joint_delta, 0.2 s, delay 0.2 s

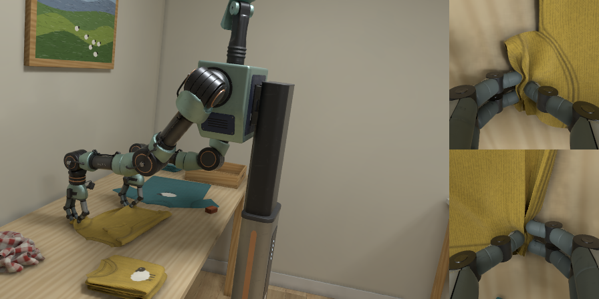R joints 9 -10 82 0 -89 1, 475 -132 15, 3 16 -99, 100 0 3, 1, tips 0 -8 141, 12 10 144, -12 11 143. L joints 29 -11 54 -6 -83 -8, 556 120 14, -1 -7 -100, -97 24 -1, 2, tips 0 9 141, 12 -10 144, -12 -11 144. Torso joints 826. Base. Camera -329 1425 646, 25 -95 -19, -95 -28 12

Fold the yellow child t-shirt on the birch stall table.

R491500503502501499499t500508497i500492497m500492499 L490501508503496498498t500492498i500509497m500508499 T499 B500500500
